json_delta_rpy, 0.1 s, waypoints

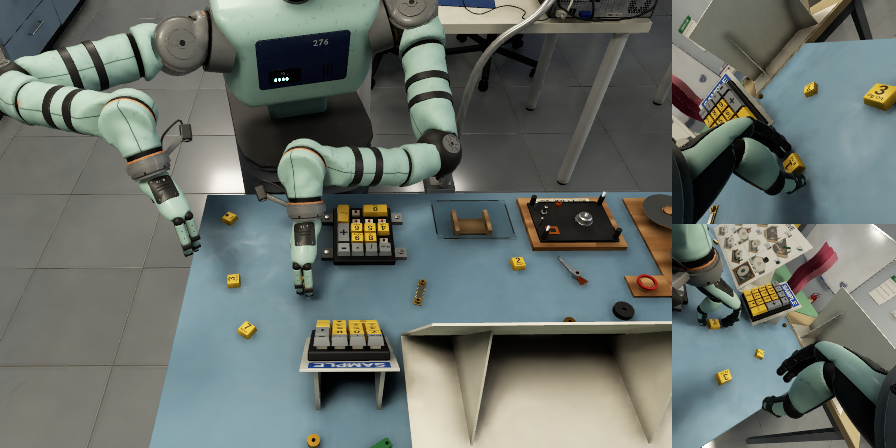R 494 -270 929, 3 2 -100, 95 30 4, 32, tips 13 17 105, 18 62 105, 3 62 106. L 535 -93 816, 4 -1 -100, -99 16 -4, 32, tips 13 -17 105, 18 -62 105, 3 -62 105. Base. Camera 1119 -174 1575, -67 16 -72, 24 97 0

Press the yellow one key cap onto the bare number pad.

{"right": {"position": {"x": -0.3, "y": -0.4, "z": 0.7}, "thumb": {"thumb_x": 0.1, "thumb_y": -0.2, "thumb_z": 0.0}, "index": {"index_x": 0.0, "index_y": 0.5, "index_z": 0.0}, "middle": {"middle_x": 0.0, "middle_y": -0.5, "middle_z": -0.1}}, "left": {"position": {"x": 0.1, "y": 0.4, "z": -0.5}, "thumb": {"thumb_x": 0.1, "thumb_y": 0.3, "thumb_z": 0.0}, "index": {"index_x": 0.0, "index_y": -1.0, "index_z": 0.9}}, "base": {"forward": 0.2, "left": -0.1, "turn_left": 0.1}}
